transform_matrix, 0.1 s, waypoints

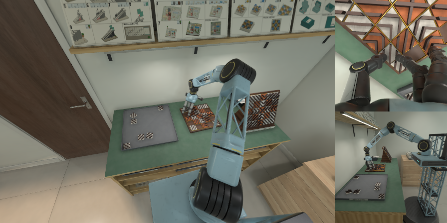R 805 -247 54, 0 0 -100, -71 70 0, 21, tips 0 -23 176, 30 103 172, 0 22 178, -30 103 172. Base. Head -14 47. Camera 17 184 921, 66 -17 -73, -24 -97 0
matrix: -0.700 -0.714 0.003 0.805 -0.714 0.700 0.001 -0.247 -0.003 -0.001 -1.000 0.054; gripper: 0.021; thumb: 0.000 -0.023 0.176; index: 0.030 0.103 0.172; middle: 0.000 0.022 0.178; ring: -0.030 0.103 0.172
base: 0.000 0.000 0.000
head: -0.247 0.821

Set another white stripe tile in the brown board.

matrix: -0.700 -0.714 0.003 0.805 -0.714 0.700 0.002 -0.247 -0.003 -0.001 -1.000 0.053; gripper: 0.026; thumb: 0.000 -0.027 0.176; index: 0.030 0.119 0.162; middle: 0.000 0.025 0.178; ring: -0.030 0.119 0.161
base: 0.000 0.000 0.001
head: -0.236 0.823
